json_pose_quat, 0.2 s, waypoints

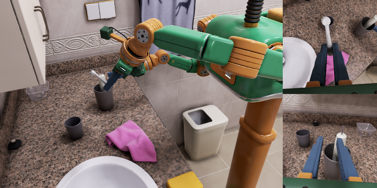R 445 -287 164, 98 -3 -20, -3 -100 -2, 28. L 496 -30 283, 40 -49 -78, -58 -79 20, 11. Camera 580 569 642, -24 -80 -56, -95 32 -5
{"right": {"position": [0.445, -0.287, 0.164], "rotation": [0.003, 0.776, -0.019, 0.631], "gripper": 0.028}, "left": {"position": [0.496, -0.030, 0.283], "rotation": [0.190, 0.905, -0.264, 0.274], "gripper": 0.011}}

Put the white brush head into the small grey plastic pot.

{"right": {"position": [0.444, -0.257, 0.183], "rotation": [-0.025, 0.815, -0.001, 0.578]}, "left": {"position": [0.498, -0.038, 0.254], "rotation": [0.206, 0.907, -0.245, 0.275], "gripper": 0.000}}
